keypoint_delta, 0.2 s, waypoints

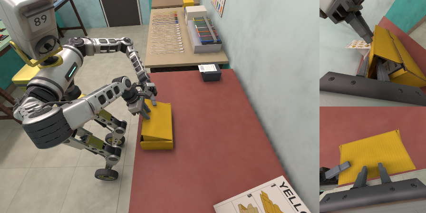R -98 586 444, 38 93 -1, -3 0 -100, 32. L -75 621 526, 29 13 -95, -36 93 1, 23. Base. Camera 731, -5 77 64, 100 7 0

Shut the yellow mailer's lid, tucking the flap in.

R499501501500500499500500499 L500500527502495500498503500 B500500500
